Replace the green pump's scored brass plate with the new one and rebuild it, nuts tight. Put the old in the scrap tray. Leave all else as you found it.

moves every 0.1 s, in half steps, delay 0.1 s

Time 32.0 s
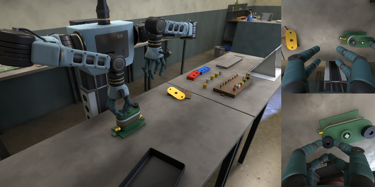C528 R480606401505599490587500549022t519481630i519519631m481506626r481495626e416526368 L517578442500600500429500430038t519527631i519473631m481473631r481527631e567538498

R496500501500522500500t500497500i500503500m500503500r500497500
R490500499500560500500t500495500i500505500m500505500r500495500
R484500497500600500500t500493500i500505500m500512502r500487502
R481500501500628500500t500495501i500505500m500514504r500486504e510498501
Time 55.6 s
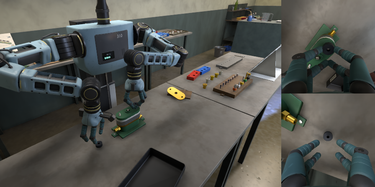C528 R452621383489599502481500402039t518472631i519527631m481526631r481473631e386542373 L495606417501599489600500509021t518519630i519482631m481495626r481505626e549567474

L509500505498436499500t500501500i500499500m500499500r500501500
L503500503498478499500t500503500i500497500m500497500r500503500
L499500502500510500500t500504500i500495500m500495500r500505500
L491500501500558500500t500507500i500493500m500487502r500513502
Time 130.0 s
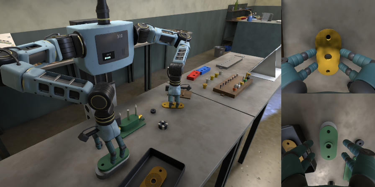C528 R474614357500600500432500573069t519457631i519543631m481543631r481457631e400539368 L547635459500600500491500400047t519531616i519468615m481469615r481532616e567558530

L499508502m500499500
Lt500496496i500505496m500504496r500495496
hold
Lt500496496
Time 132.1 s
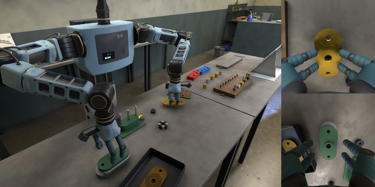C528 R474614357500600500432500573069t519457631i519543631m481543631r481457631e400539368 L547627459500600500491500400042t519529613i519471613m481471613r481529613e567555532

L483420488500494500500
L476420484500490500500
L463426476500486500500
L454432467502482501500
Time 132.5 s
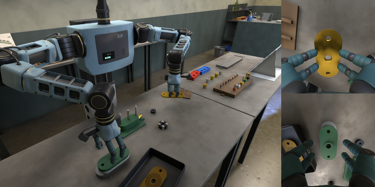C528 R474614357500600500432500573069t519457631i519543631m481543631r481457631e400539368 L544613457500600499496499400042t519529613i519471613m481471613r481529613e568551529

L438442456502478501500
L426452448500472500500e505492407
L416466441500468500500e499492393
L410478437499466502500
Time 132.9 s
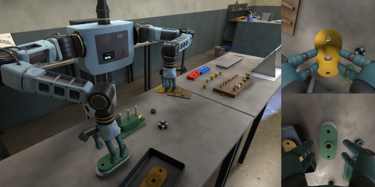C528 R474614357500600500432500573069t519457631i519543631m481543631r481457631e400539368 L534604449500600500510500400042t519529613i519471613m481471613r481529613e570550514

L408488437499466502500
L408492437499466502500
L408496437498464499500
L410498437498464499500
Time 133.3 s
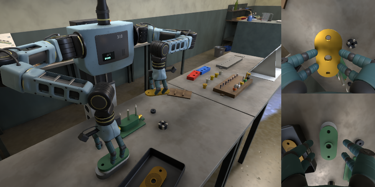C528 R474614357500600500432500573069t519457631i519543631m481543631r481457631e400539368 L518602438500600501530501405042t519529613i519471613m481471613r481529613e566551494

L408498437498464501500
L408498437498464501500
L408498437498464501500
L410498437498466501500
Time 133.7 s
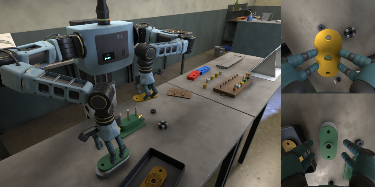C528 R474614357500600500432500573069t519457631i519543631m481543631r481457631e400539368 L503602426500600500550500413042t519529613i519471613m481471613r481529613e556552477

L417498441498468501500
L426502448498472501500
L446512465498478501500
L467522479499486502500
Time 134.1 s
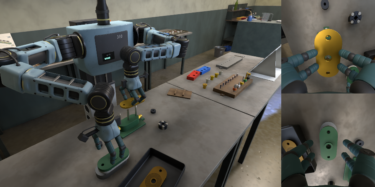C528 R474614357500600500432500573069t519457631i519543631m481543631r481457631e400539368 L489603415500600500565500424042t519529613i519471613m481471613r481529613e545552465

L486518492
hold
hold
hold
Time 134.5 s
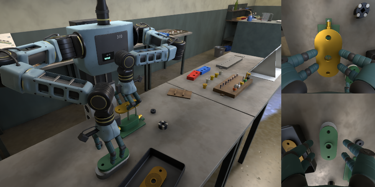C528 R474614357500600500432500573069t519457631i519543631m481543631r481457631e400539368 L486606413500600500569501427042t519529613i519471613m481471613r481529613e543553464

L501498504498500499500
hold
hold
L499504502
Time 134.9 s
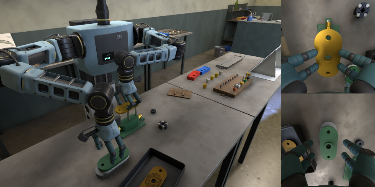C528 R474614357500600500432500573069t519457631i519543631m481543631r481457631e400539368 L486606413500600500569500427042t519529613i519471613m481471613r481529613e544553464

L499512502502502499500
L499518502
L501522504
L501526502
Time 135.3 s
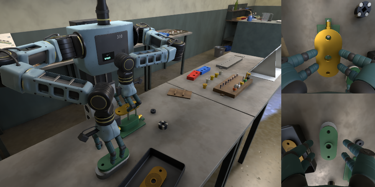C528 R474614357500600500432500573069t519457631i519543631m481543631r481457631e400539368 L486608413500600501568500427042t519529613i519471613m481471613r481529613e543554464

L501534502
L499540502
L499542504
L499542504
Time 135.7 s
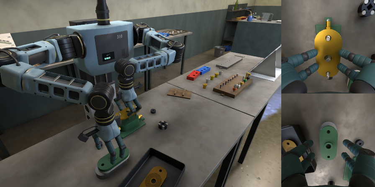C528 R474614357500600500432500573069t519457631i519543631m481543631r481457631e400539368 L486615413500600501568501427042t519529613i519471613m481471613r481529613e543557464

L501542502
L499536502
L501530502
L499518504
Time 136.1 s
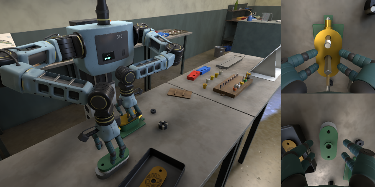C528 R474614357500600500432500573069t519457631i519543631m481543631r481457631e400539368 L486622413500600501568501427042t519529613i519471613m481471613r481529613e542560464

hold
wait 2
L501500502t500489495i500517492m500517492r500484493
Lt500496499i500506498m500506498r500494498
Lt500502502i500498502m500498502r500502502
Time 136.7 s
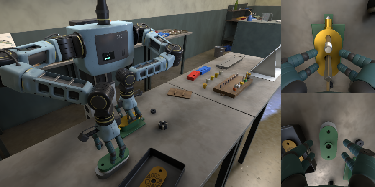C528 R474614357500600500432500573069t519457631i519543631m481543631r481457631e400539368 L486624413500600501568500427042t519529613i519471613m481471613r481529613e542561465

Lt500506504i500494504m500494504r500506504
Lt500509507i500491507m500491507r500509507
Lt500516516i500487516m500487516r500513516
L499502504t500514515i500485516m500485516r500516516
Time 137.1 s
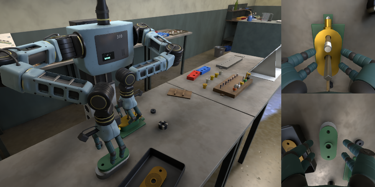C528 R474614357500600500432500573069t519457631i519543631m481543631r481457631e400539368 L486624413500600501568500427060t519539622i519463621m481463620r481537621e542561465

Lt500506509i500490511r500510512
L499498504t500499502i500498504m500498504r500502504
Lt500497499i500503499m500502499r500497499
Lt500498499m500504498
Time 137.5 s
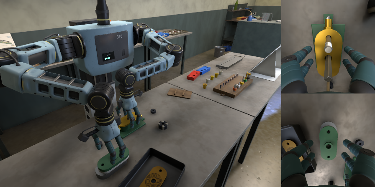C528 R474614357500600500432500573069t519457631i519543631m481543631r481457631e400539368 L486624413500600501568500427073t519544630i519455631m481455631r481545631e542561465

hold
L501496502
L499476502
L499454502
L499430504
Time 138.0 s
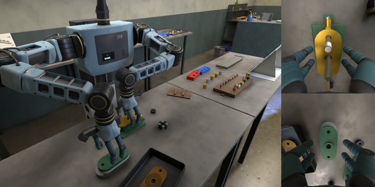C528 R474614357500600500432500573069t519457631i519543631m481543631r481457631e400539368 L486622413500600501568500427070t519543630i519457630m481457630r481543630e542560464

L499416504
L501408504498500499500
L506410502
L529424502
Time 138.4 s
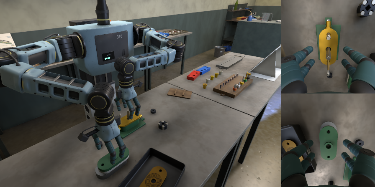C528 R474614357500600500432500573069t519457631i519543631m481543631r481457631e400539368 L486608413500600500568500427070t519543630i519457630m481457630r481543630e544553464

L558442501
L592464501
L615484499500498500500
L627496501
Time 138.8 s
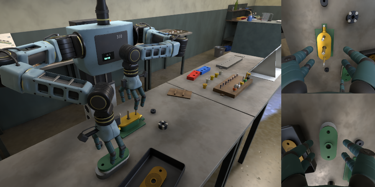C528 R474614357500600500432500573069t519457631i519543631m481543631r481457631e400539368 L496599413500600500568500427070t519543630i519457630m481457630r481543630e551550470

L629502502500498500500
L621516501
L606534501
L579552501
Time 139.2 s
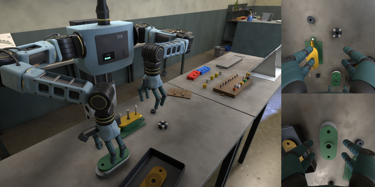C528 R474614357500600500432500573069t519457631i519543631m481543631r481457631e400539368 L518600413500600500569500427070t519543630i519457630m481457630r481543630e558550480

L554566502
L529574502
L514576502
L505574504
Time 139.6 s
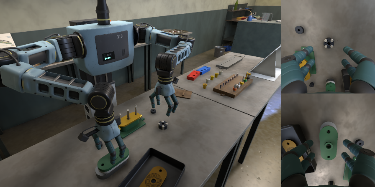C528 R474614357500600500432500573069t519457631i519543631m481543631r481457631e400540368 L527611413500600500569500427070t519543630i519457630m481457630r481543630e559555483

L501564502
L499542504
L499520504
hold
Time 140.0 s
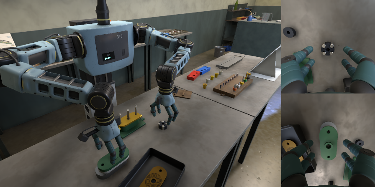C528 R474614357500600500432500573069t519457631i519543631m481543631r481457631e400539368 L528621413500600500569500427070t519543630i519457630m481457630r481543630e559559483

hold
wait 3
Lt500503501i500496501m500496501r500504501
Lt500511502i500489502m500489502r500511502
Lt500518502i500482502m500482502r500518502
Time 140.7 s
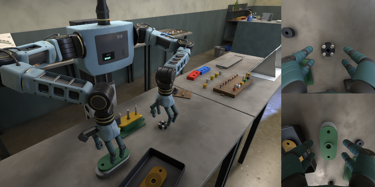C528 R474614357500600500432500573069t519457631i519543631m481543631r481457631e400539368 L528622413500600500569500427077t519547631i519453631m481454630r481547630e559559483

Lt500519501i500481501m500481501r500519501
Lm500486500
Lt500506499
Li500497499
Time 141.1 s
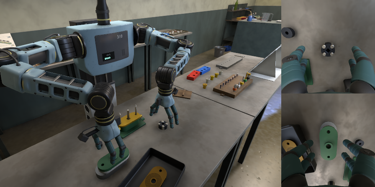C528 R474614357500600500432500573069t519457631i519543631m481543631r481457631e400539368 L528622413500600500569500427112t519566632i519435631m481434631r481565631e559559483

hold
L499500502t500494500i500505500m500506500r500495500
Lt500488500i500512500m500512500r500488500
L499502502i500512500
L499504502t500489499i500511499m500510499r500490499
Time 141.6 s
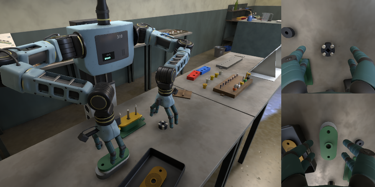C528 R474614357500600500432500573069t519457631i519543631m481543631r481457631e400539368 L528622413500600500569500427096t519556631i519443632m481443632r481557632e559559483

L499504502500498500500t500489499i500511499m500510499r500490499
L499504502t500489500i500511500m500511500r500489500
L499504504t500487500i500512500m500512500r500488500
L499504504t500487500i500513500m500512500r500488500
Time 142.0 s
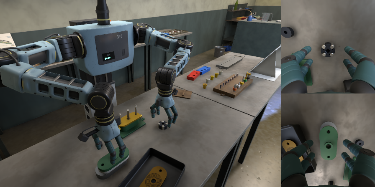C528 R474614357500600500432500573069t519457631i519543631m481543631r481457631e400539368 L528623413500600500569500428071t519543631i519456631m481455631r481545631e558560483

L501504504t500488500i500512500m500512500r500489500
L501504502t500489500i500512500m500512500r500489500
L501504502t500495500i500506500m500511500r500489500
L499504502t500495500i500505500m500505500r500495500
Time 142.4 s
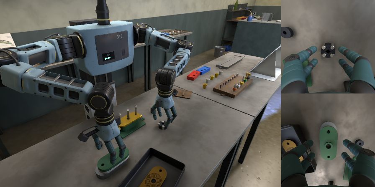C528 R474614357500600500432500573069t519457631i519543631m481543631r481457631e400539368 L528624413500600500569500428045t519530631i519468631m481468631r481533631e558560483

L499504502500498500500t500498500i500504500m500505500r500495500
L499504504t500494499i500509498m500508498r500493498
L499504504t500499500i500503500m500502500r500497500
L499504504
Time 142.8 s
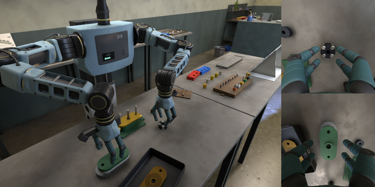C528 R474614357500600500432500573069t519457631i519543631m481543631r481457631e400539368 L528625413500600500570500429036t519526631i519474630m481474631r481527631e558560483

L499504502
L499504502m500499500
L499504502
L501504502
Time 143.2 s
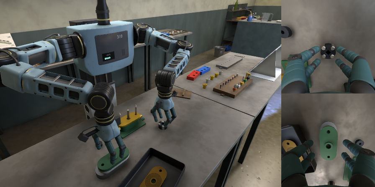C528 R474614357500600500432500573069t519457631i519543631m481543631r481457631e400539368 L527626413500600500570500429038t519527631i519473631m481473631r481527631e558561482

L501504502
L501502502500498500500
hold
hold
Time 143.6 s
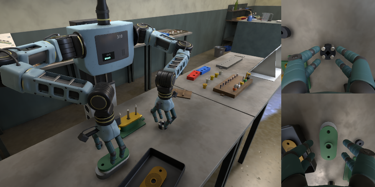C528 R474614357500600500432500573069t519457631i519543631m481543631r481457631e400539368 L528626413500600500571500429038t519527631i519473631m481473631r481527631e558561482

hold
L499510504
L499520504498500501500
L499526504
L499526504
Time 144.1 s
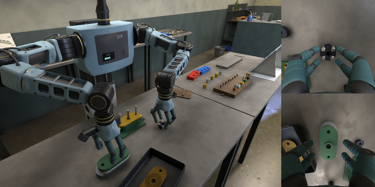C528 R474614357500600500432500573069t519457631i519543631m481543631r481457631e400539368 L527628413500600500571500429038t519527631i519473631m481473631r481527631e558562483

L499518504
L499510502
hold
hold
